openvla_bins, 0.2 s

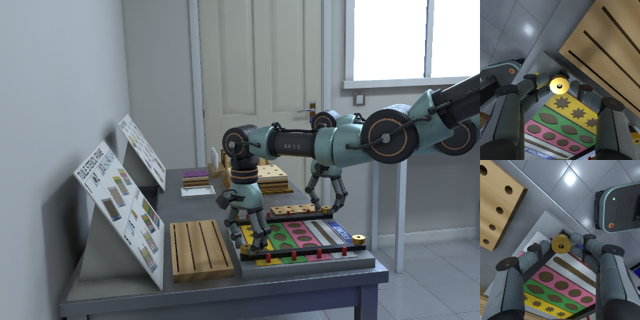R 241 130 1295, 3 98 19, 79 10 -61, 31, tips 0 -25 145, 12 24 146, -12 24 147. L 15 191 1033, 3 98 19, -70 -12 70, 31, tips 0 24 145, 12 -24 146, -12 -23 147. Base. Camera 450, -3 -98 -20

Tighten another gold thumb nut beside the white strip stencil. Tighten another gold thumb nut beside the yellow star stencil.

128 128 128 128 129 128 49 128 132 128 128 125 128 128 124 128 128 128 128 128 129 128 49 128 125 128 128 131 128 128 132 128 128 128 128
